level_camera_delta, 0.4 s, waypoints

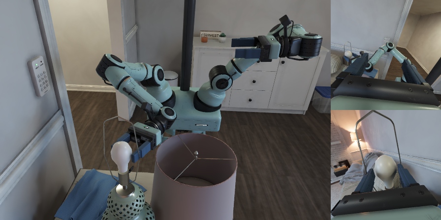R -111 464 558, -53 0 -85, -85 0 53, 65. L 240 225 808, -99 7 11, 11 -6 99, 94. Camera 1511, 1 50 87, 100 -1 0

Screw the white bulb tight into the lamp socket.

R500498518499466500500 L500500500
